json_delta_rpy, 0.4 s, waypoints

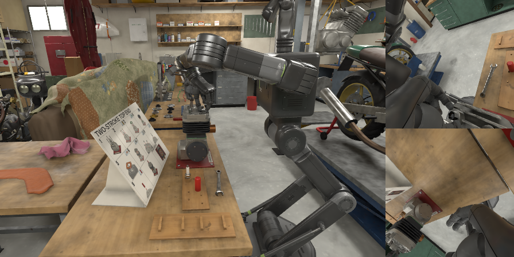R 411 -304 264, -26 97 0, 2 1 -100, 66, tips 15 6 124, 24 87 125, 6 88 126, -10 40 66, -21 39 59. L 348 69 251, 0 0 -100, 78 -63 0, 9, tips 15 -29 124, 15 -65 125, 7 -42 72, -10 -39 64, -21 -39 58. Base. Camera 364 1035 499, 3 -94 -33, -100 -3 -2

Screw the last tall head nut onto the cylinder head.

{"right": {"position": {"x": 0.1, "y": 0.0, "z": 0.0}, "rotation": {"roll": 0.1, "pitch": -0.2, "yaw": -0.2}, "grip": 0.68, "thumb": {"thumb_x": -0.7, "thumb_y": -0.5, "thumb_z": 0.2}, "middle": {"middle_x": 0.0, "middle_y": 0.3, "middle_z": 0.0}, "ring": {"ring_x": -0.1, "ring_y": -0.3, "ring_z": -0.8}, "little": {"little_x": 0.2, "little_y": 0.0, "little_z": 0.0}}, "left": {"position": {"x": 0.1, "y": -2.0, "z": 20.0}, "rotation": {"roll": -0.1, "pitch": -0.1, "yaw": 24.0}, "thumb": {"thumb_x": 0.3, "thumb_y": -0.3, "thumb_z": 0.0}, "index": {"index_x": 0.0, "index_y": -0.3, "index_z": -0.1}, "middle": {"middle_x": 0.0, "middle_y": -1.2, "middle_z": 2.2}, "ring": {"ring_x": 0.0, "ring_y": -1.0, "ring_z": 1.8}, "little": {"little_x": 0.0, "little_y": -0.1, "little_z": 0.5}}, "base": {"forward": 0.0, "left": -0.2, "turn_left": 0.0}}
